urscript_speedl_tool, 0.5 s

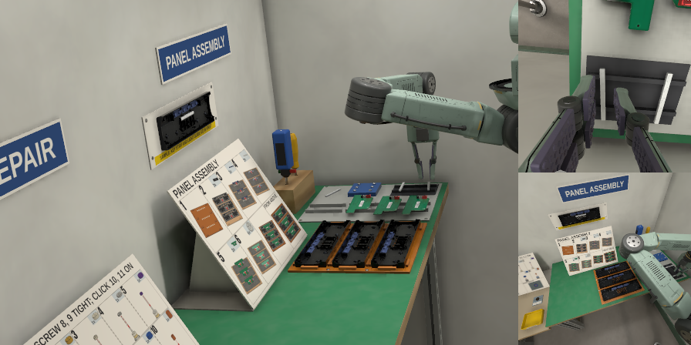R 386 636 2101, 0 100 -1, -97 0 24, 18. Base. Camera 694, -3 27 96, 99 13 0

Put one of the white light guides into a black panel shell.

speedl(in_tool([-0.022, -0.004, 0.001, 0.00, 0.00, 0.00]), a=5)
rq_move(216)
set_base([0.000, 0.000, 0.000])
